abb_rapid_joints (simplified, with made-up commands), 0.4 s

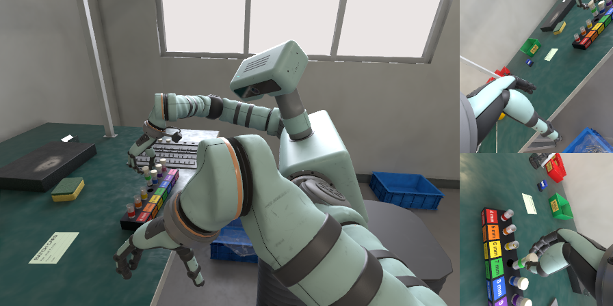R joints 119 35 -63 91 103 -106 73, 597 54 118, 2 -22 -98, 78 61 -12, 14, tips 13 26 104, 20 52 105, 5 52 105. L joints -44 74 108 128 139 -103 53, 355 434 194, 0 0 -100, -100 0 0, 81, tips 13 10 103, 18 -89 104, 3 -90 105. Torso joints 48. Base. Camera 224 648 494, 17 -88 -44, -98 -19 1
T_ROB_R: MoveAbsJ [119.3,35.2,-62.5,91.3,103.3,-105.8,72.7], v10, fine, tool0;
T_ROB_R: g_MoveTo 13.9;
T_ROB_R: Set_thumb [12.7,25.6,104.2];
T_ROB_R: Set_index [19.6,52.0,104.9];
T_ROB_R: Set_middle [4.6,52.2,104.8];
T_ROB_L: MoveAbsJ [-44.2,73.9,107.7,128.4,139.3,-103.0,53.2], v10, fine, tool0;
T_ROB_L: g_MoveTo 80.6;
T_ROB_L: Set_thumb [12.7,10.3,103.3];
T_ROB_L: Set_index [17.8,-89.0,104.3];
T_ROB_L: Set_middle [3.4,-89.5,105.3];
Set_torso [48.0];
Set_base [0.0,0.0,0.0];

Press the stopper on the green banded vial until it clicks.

T_ROB_R: MoveAbsJ [118.3,35.2,-60.9,87.4,107.3,-104.9,70.4], v40, fine, tool0;
T_ROB_R: g_MoveTo 0.0;
T_ROB_R: Set_thumb [13.1,36.9,101.1];
T_ROB_R: Set_index [18.8,47.1,103.5];
T_ROB_R: Set_middle [4.5,45.7,102.1];
T_ROB_L: MoveAbsJ [-44.2,73.9,107.7,128.4,139.2,-103.0,53.2], v10, fine, tool0;
Set_base [0.1,-0.1,0.0];
